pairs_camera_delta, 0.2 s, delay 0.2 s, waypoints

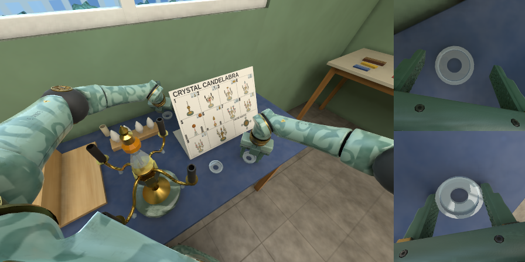R 229 113 629, 1 67 74, 92 28 -26, 57. L -165 -113 796, 9 23 97, 99 11 -11, 87. Base. Head 21 48. Camera 563, 0 -67 -74

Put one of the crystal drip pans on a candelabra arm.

R: position x=-17 y=-47 z=-68 rotation rx=+0.2 ry=-5.4 rz=-6.0 grip=-10 | L: position x=+0 y=+0 z=+0 rotation rx=+0.1 ry=-0.3 rz=+0.3 | base forward=+0 left=+0 turn_left=+0.0
